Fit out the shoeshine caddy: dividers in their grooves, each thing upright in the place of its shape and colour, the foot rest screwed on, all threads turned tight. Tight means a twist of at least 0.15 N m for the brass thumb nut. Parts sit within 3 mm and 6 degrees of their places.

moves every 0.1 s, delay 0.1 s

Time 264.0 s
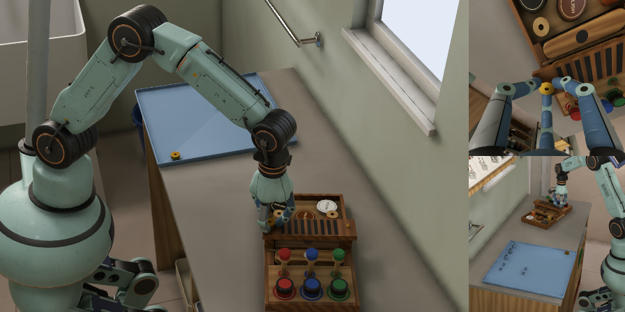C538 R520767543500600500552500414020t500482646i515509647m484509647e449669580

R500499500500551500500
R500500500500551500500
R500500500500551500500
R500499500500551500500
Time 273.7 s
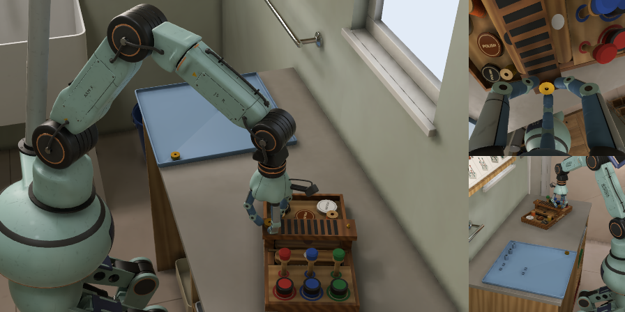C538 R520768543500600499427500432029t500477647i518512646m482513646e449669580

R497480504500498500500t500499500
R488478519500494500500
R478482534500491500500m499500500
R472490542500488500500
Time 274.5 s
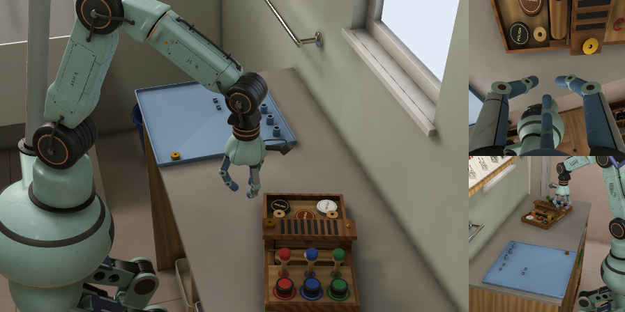C538 R505759565500600499445499417033t500476647i521512646m479512646e430658592

R469505546501483501500
R470505546500483501500
R470504545500483501500
R469504545501482501500
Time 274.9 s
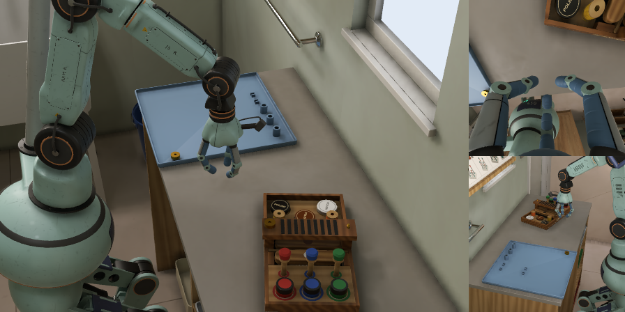C538 R492760585501600499467499406033t500476647i521512646m479512646e416654598

R470505545501482501500
R470505545501483500500
R470506545501484500500
R470508544502485501500
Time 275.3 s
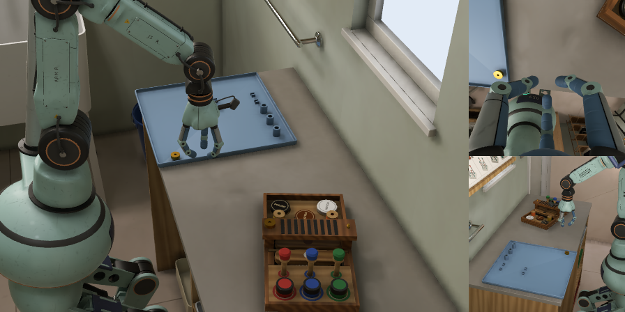C538 R478762605501600498493498400033t500476647i521512646m479512646e404653597

R471512544502485501500
R472518543501485501500
R475524539501487501500
R481530529501490501500
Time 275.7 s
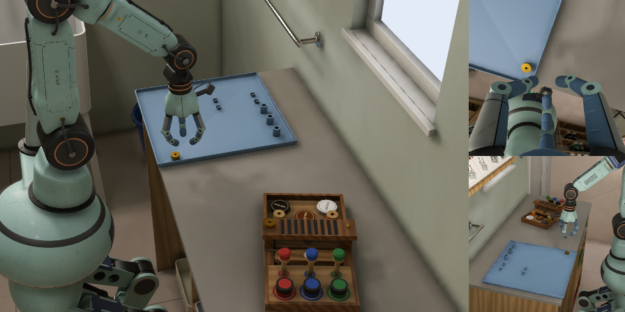C538 R465768624501600499516499401033t500476647i521512646m479512646e403652592

R488532519501492501500
R494526510501495500500
R498517504501497500500
R499508501
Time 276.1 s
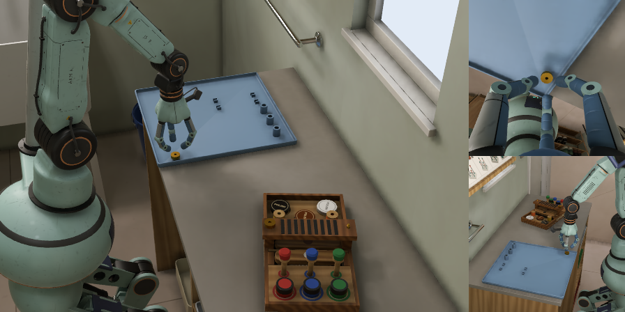C538 R459780634501600499528499404033t500476647i521512646m479512646e412654596

R500503500
hold
hold
hold
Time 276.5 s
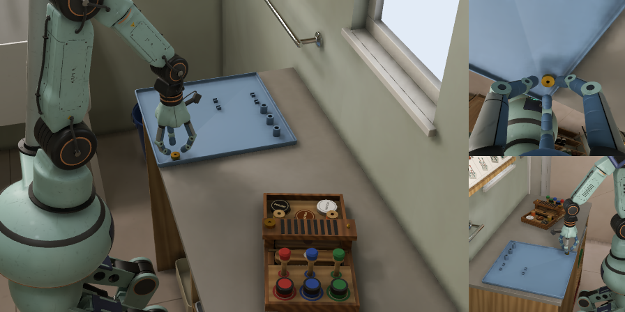C538 R459782634500600500530500404033t500476647i521512646m479512646e414654598

R501504500t500498500i501501500m498501500
R501509501501499500500
R501511501
R500511500
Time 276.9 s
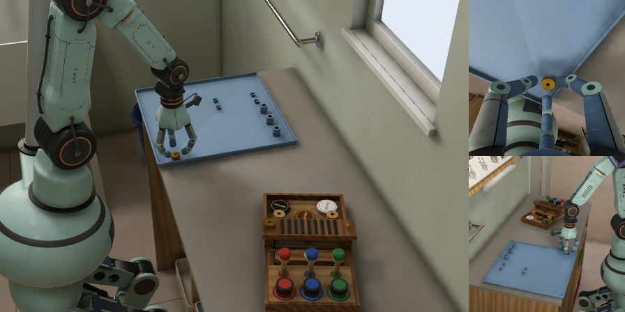C538 R459785634500600501530500405036t500474647i522513646m478513646e416654599

R500508500
R500505500
R500503500
hold
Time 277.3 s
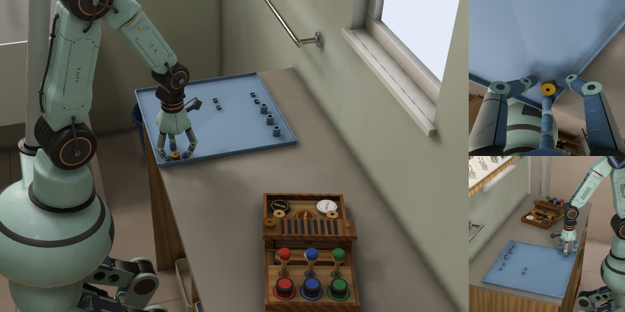C538 R459788634500600501530501405036t500474647i522513646m477513646e419655601

hold
hold
Rt500512500i491494500m510494500
hold
Rt500506500i496497500m505497500
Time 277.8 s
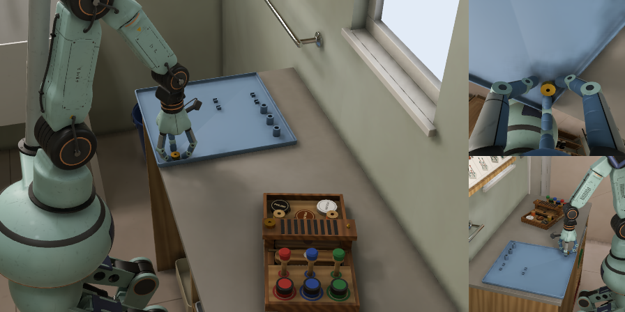C538 R459788634500600501530501405027t500480647i519511646m481511647e419655601

Rt500501498i496498498m504498498
Rt500504496i492496495m508496495
Rt500507496i490495494m510495494
R500496500i491495495
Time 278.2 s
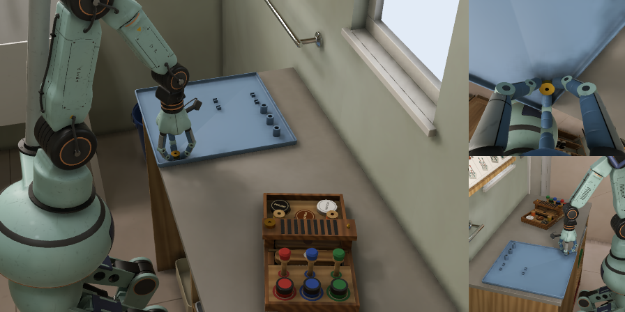C538 R459788634500600501530501405021t500482646i516509646m483509646e419655601

R500488500
R503477497500496500500i492496496m508496496
R509465492500491500500
R517462485500487500500
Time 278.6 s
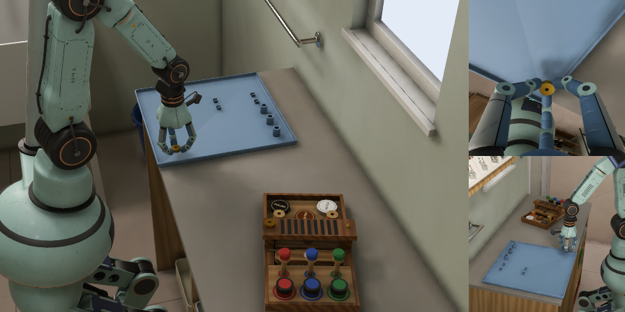C538 R460781633501600501535501406020t500483645i516509645m484509646e415654598

R526465477499483500500
R533473472499482500500
R536481470499481500500
R536487470499481500500
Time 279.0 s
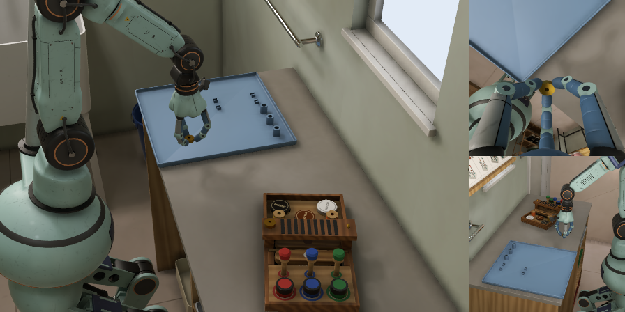C538 R472767623500600501557500418020t500483645i516509645m483509646e406653594

R535491470499481500500
R534494470499481499500
R534496471499481499500
R533497472499481499500
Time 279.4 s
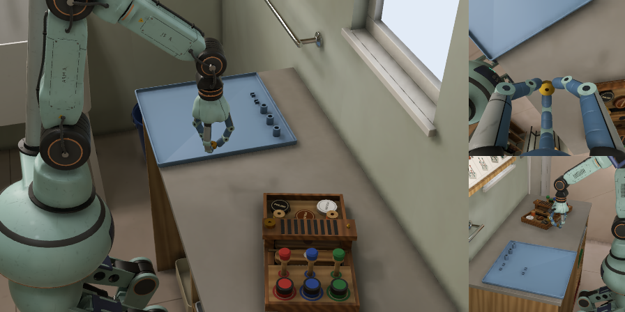C538 R487763609500600501578500437020t500483645i516509645m483509646e413654598

R532497473499481500500
R531497473499481500500
R531497473499481499500
R530497473500481499500
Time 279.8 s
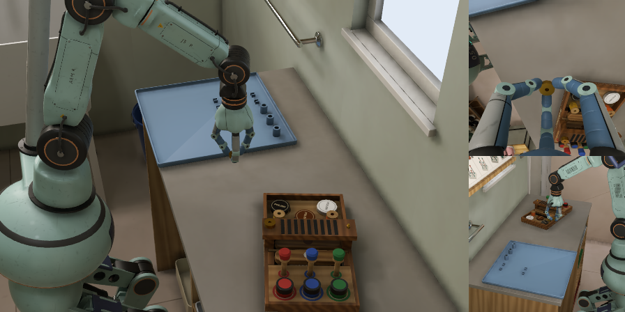C538 R501761597500600500593500462020t500483645i516509645m483509646e423656598

R530497473500481499500
R530497474499482499500
R530497474499481500500
R530497474499481500500
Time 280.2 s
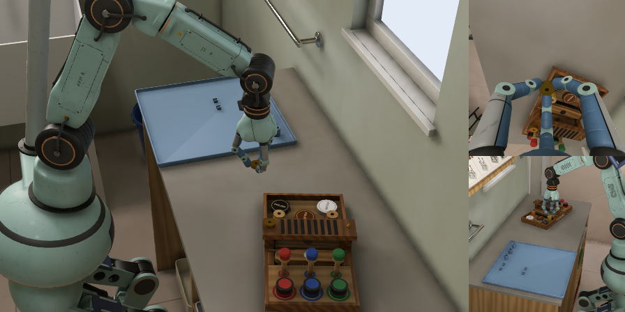C538 R514760586500600500600500490020t500483645i516509645m483509646e434660596

R531497473499481499500
R532497472500481499500
R532497472500481499500
R532497472499481500500t500505498i492495496m508495496
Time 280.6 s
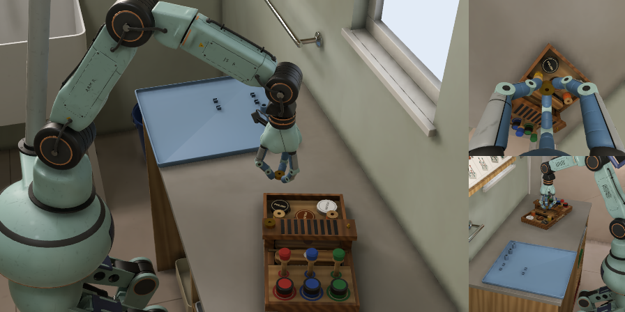C538 R528759574500600501598500519020t500483645i516509645m483509646e446666591

R534496471499481500500
R535496469500482499500
R537496468500482499500
R538497467499481499500
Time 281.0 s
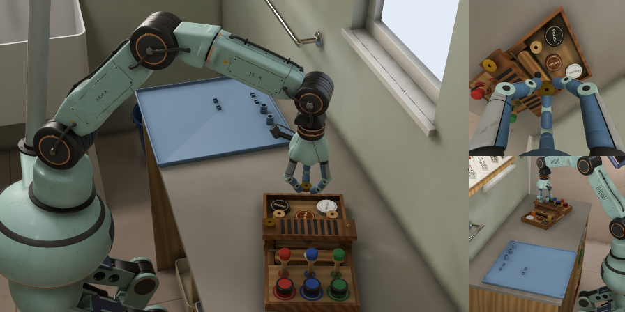C538 R543757560499600500589500546021t500482646i516509645m483509646e459676584

R541499465499481499500
R538504467500483499500
R532512472500487500500
R523516480499490499500
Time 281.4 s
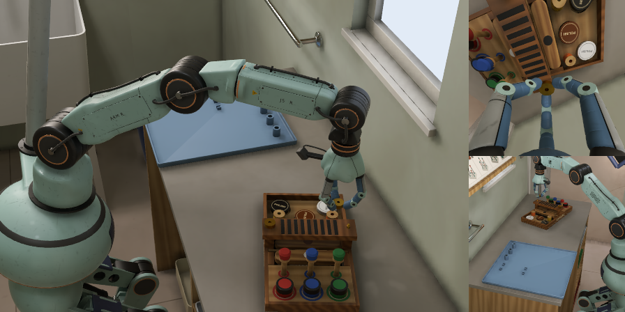C538 R559757546499600500573500568021t500482646i516509645m483509646e474696573

R512517490500494499500
R504512498
R501506500
R501501500
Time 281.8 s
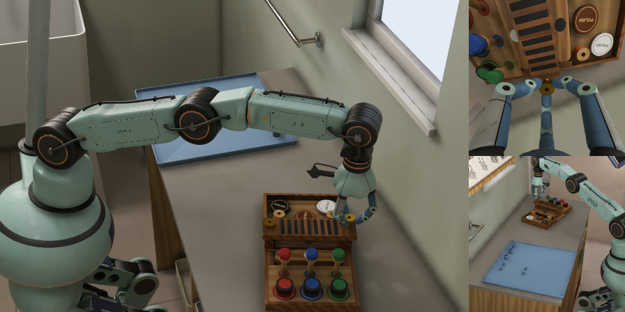C538 R564764542500600500568500573021t500482646i516509645m483509646e481713568

hold
hold
Rt500506497i493494496
hold
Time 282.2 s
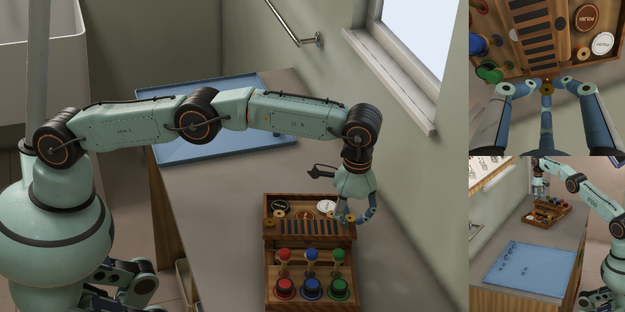C538 R564764542500600500568500573021t500482646i516509645m483509646e481713568

hold
R500501500499500500500
R499502501499499500500
R499502501
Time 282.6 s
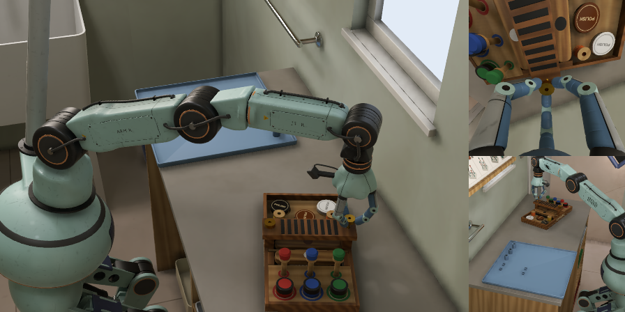C538 R564764542500600499568501573021t500482645i516508645m483509645e481712568

R499502500
R500503500
R500503500
R500504500i492496496
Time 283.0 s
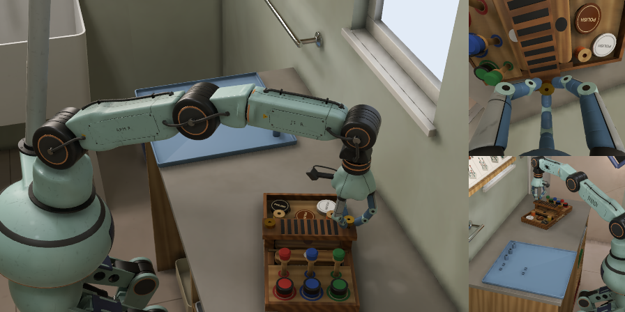C538 R563765542500600499568501574021t500482645i516508645m483509645e481710569

R500504500
R500505500
R500505500
R500504500
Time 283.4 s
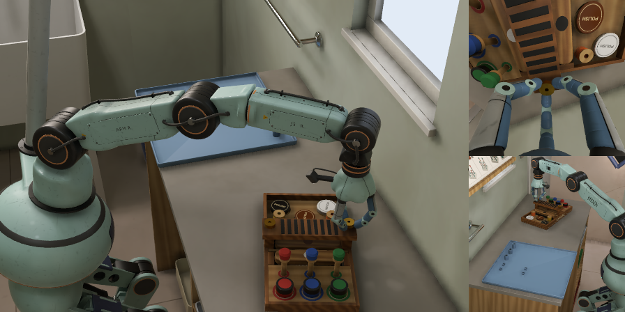C538 R564767542500600499568501574020t500483645i516509645m483509645e481710569

R500500500
hold
R500500500
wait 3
R499500500500508501500
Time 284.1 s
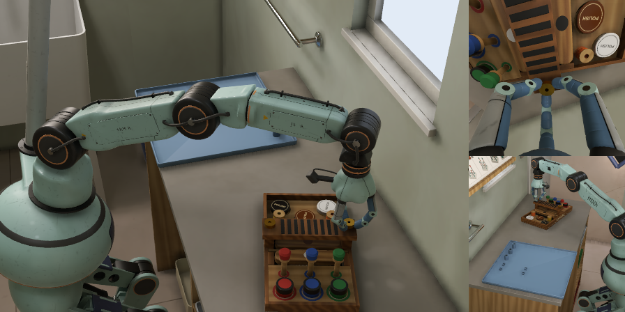C538 R564767542500600499568501574020t500483645i516509645m483509645e481710569

R499500500500518501500
R499500501499528500500
R499500501499537500500
R499500501500545500500
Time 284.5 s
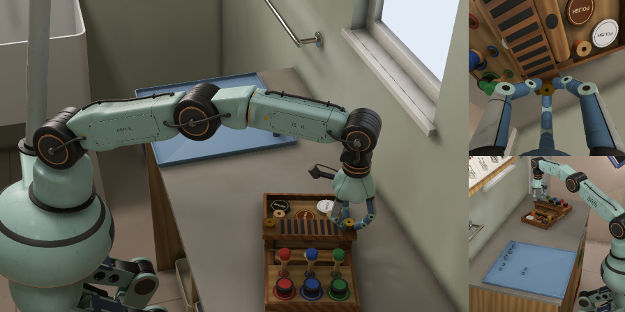C538 R564767543499600499584501555021t500483645i516509645m483509646e481710569

R500500501500551499500t500505498i493495497m509494495
R500500501500553499500
R499500501500554500500
R500500501500554500500
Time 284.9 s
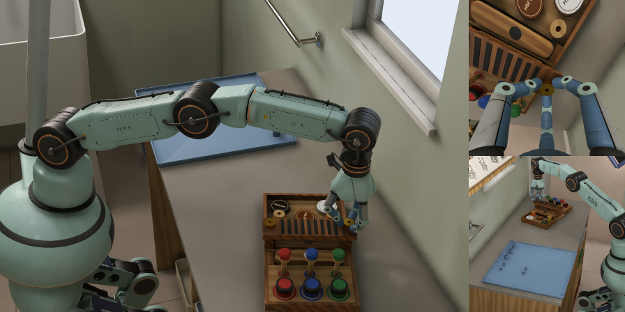C538 R564767543500600498599500485021t500483645i516509645m483510645e481710569

R500500501500554500500
R500500501500554499500
R500500501500554499500
R500500501500553500500
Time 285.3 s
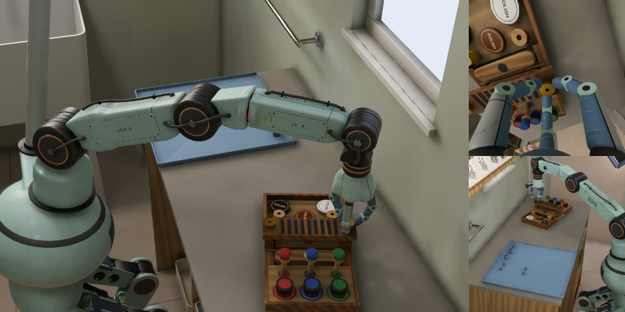C538 R564767543500600499557499418021t500483645i516509645m484510645e481711569

R500500501500553500500
R500500501500554499500i491495496m507493496
R500500501500554499500
R500500501500554500500
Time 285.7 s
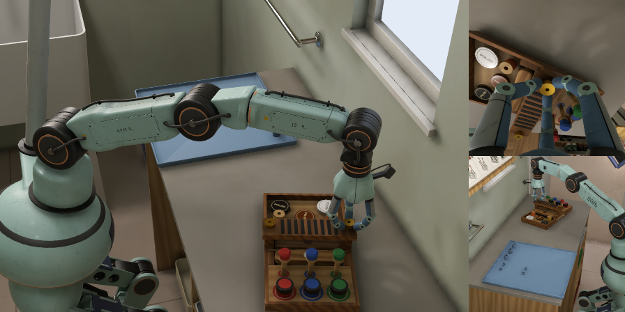C538 R564767543500600499480499402021t500483645i517509646m484510645e481711569

R500500500500554500500
R500500500500555500500
R500500501500554500500
R500500501500554500500
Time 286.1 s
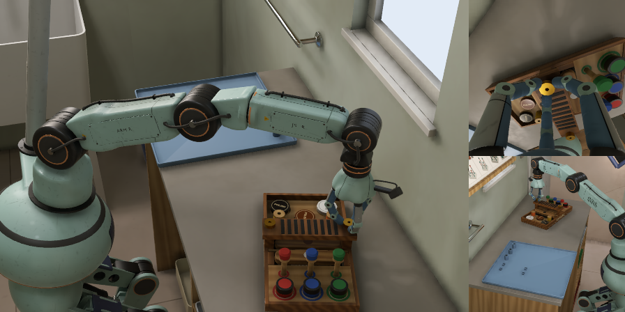C538 R564767542499600499415499447021t500482645i517508646m484509645e481712568

R500500500500550499500
R500500500500531500500i490497496
R500500500500511500500
hold
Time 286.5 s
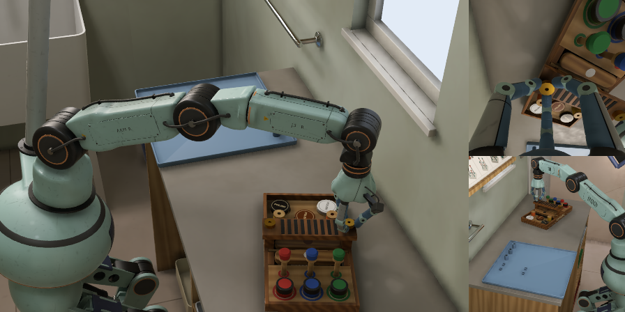C538 R564767542500600499401500511021t500482645i517508645m484509645e481712568

R500500501
hold
Rt500504499i493497497m505495498
R500500501500498500500t500501499i498499499m502498499
R501500501500494500500t500499500i501501500m499501500
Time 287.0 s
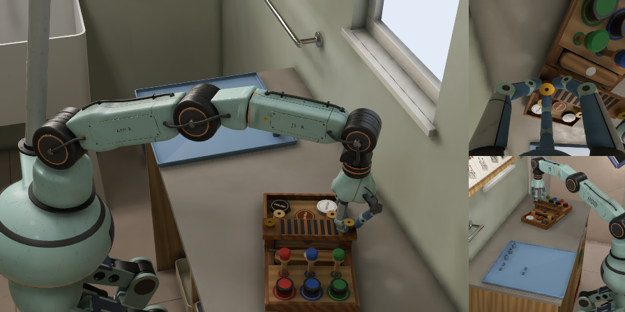C538 R564767542500600499401500513021t500482646i516509645m483509645e481711569

R501501500500484500500t500497500i503502500m497502500
R500501500500472500500
R500500500500460501500i501500500
R500499500500451501500t500498500i501500500
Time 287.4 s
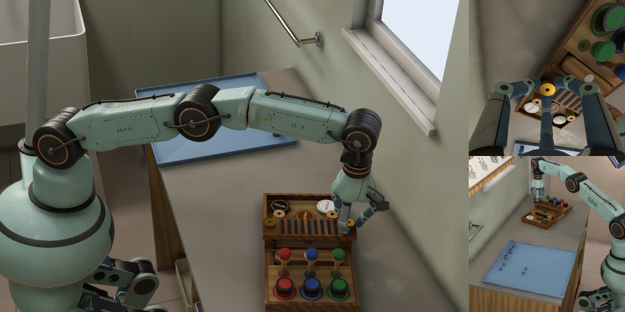C538 R564767543500600499401500488026t500479646i519511646m481510645e481711569

R500500500500447500500t500498501i501501501m499501501
R499500500500447500500t500498501i502501501
R499500500500447500500t500498501m499501501
R500500499501447501500
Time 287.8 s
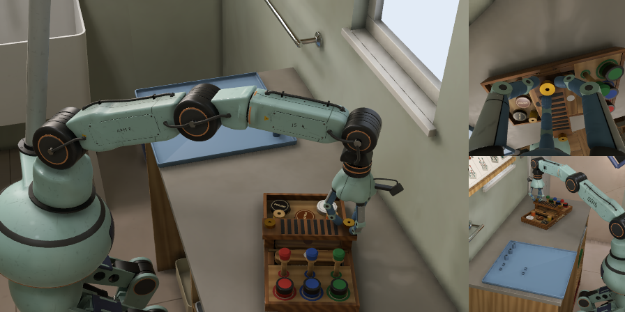C538 R564767543500600498436499423030t500477646i520511646m480511646e481711569

R500500499501447501500t500499500
R500501500500447500500
R500499500500447500500
R500499500500448500500
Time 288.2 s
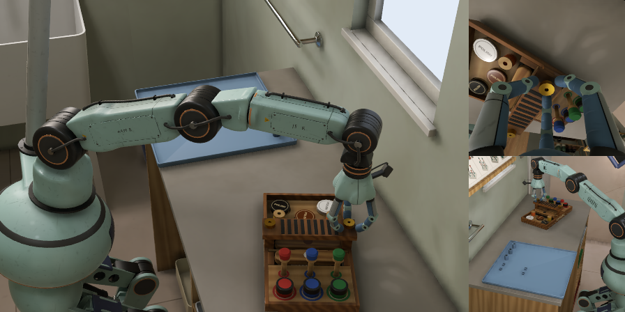C538 R564767542499600499512499401032t500476647i521512647m479512647e481711569

R500501500500447500500
R499500500500447501500
R500499500500447501500
R500500500501448501500
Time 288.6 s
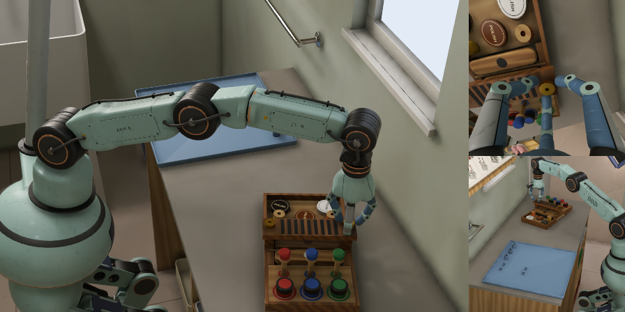C538 R564767542500600498580499440032t500476647i521512647m479512647e481711569

R500501500501447501500
R500500500500446500500
R500500500500447500500
R500500500500448500500
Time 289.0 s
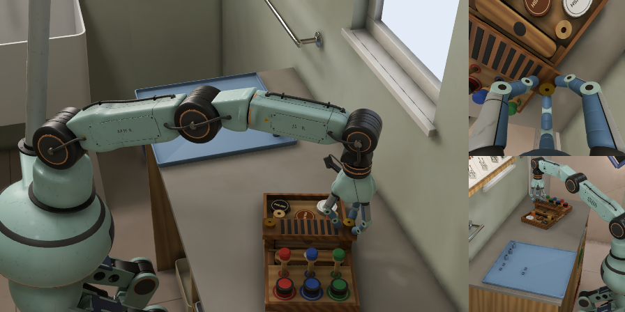C538 R564767542499600499599501516032t500476647i521512647m479512647e481712568

R500501500500447500500
R500499500500447501500
R500499500500448501500
R500501500500448500500
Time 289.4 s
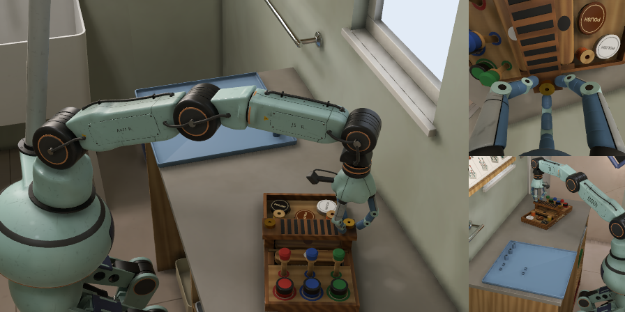C538 R564767542499600499557501582032t500476647i521512647m479512647e481712568

R500500500500447500500
R499500500500446500500
R500500500500447501500
R500499500500447501500
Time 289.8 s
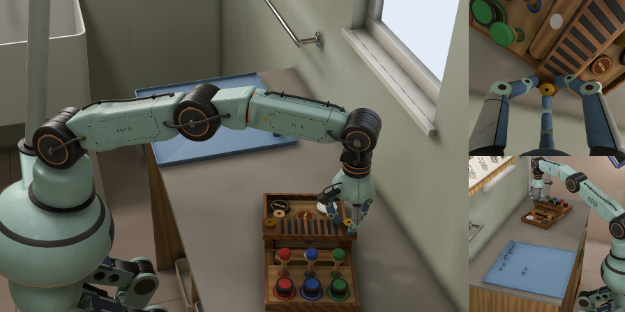C538 R564767542500600499481501598032t500476647i521512647m479512647e481711569

R500500500500447500500
R500500500501451500500
R500500500500469500500
R501501500500489500500
